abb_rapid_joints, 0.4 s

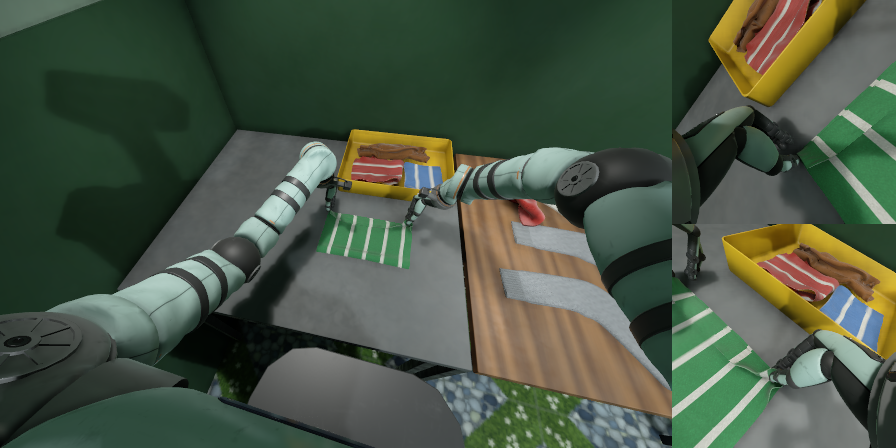R joints 98 18 -148 53 9 30 155, 580 -68 803, -41 30 -86, 90 24 -35, 0, tips 14 34 105, 18 41 105, 3 42 106. L joints 47 12 -12 65 47 -101 51, 584 171 803, -33 -1 -94, -94 -3 33, 17, tips 10 -25 104, 17 -54 108, 4 -55 105. Torso joints 265. Base. Head 14 49. Camera 122 20 1383, 56 16 -81, 25 -97 -3
T_ROB_R: MoveAbsJ [98.0,18.0,-147.6,53.4,8.7,30.4,155.1], vmax, fine, tool0;
T_ROB_R: g_MoveTo 0.0;
T_ROB_R: Set_thumb [14.2,34.1,105.2];
T_ROB_R: Set_index [17.6,41.1,105.1];
T_ROB_R: Set_middle [3.0,41.9,105.8];
T_ROB_L: MoveAbsJ [46.7,12.5,-11.6,64.6,46.6,-101.3,51.4], vmax, fine, tool0;
T_ROB_L: g_MoveTo 16.6;
T_ROB_L: Set_thumb [10.3,-24.9,104.2];
T_ROB_L: Set_index [17.0,-53.6,108.0];
T_ROB_L: Set_middle [3.5,-54.6,105.5];
Set_torso [265.5];
Set_base [0.0,0.0,0.0];
Set_head [14.3,48.6];

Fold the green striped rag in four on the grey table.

T_ROB_R: g_MoveTo 0.6;
T_ROB_R: Set_thumb [14.0,50.5,98.7];
T_ROB_R: Set_index [16.5,31.1,101.1];
T_ROB_R: Set_middle [4.1,36.4,103.2];
T_ROB_L: MoveAbsJ [44.8,13.2,-12.4,70.0,43.8,-98.5,51.7], vmax, fine, tool0;
T_ROB_L: g_MoveTo 16.7;
T_ROB_L: Set_thumb [10.2,-24.7,104.3];
T_ROB_L: Set_index [17.2,-56.8,107.9];
T_ROB_L: Set_middle [3.6,-55.5,105.7];
Set_head [14.2,48.6];
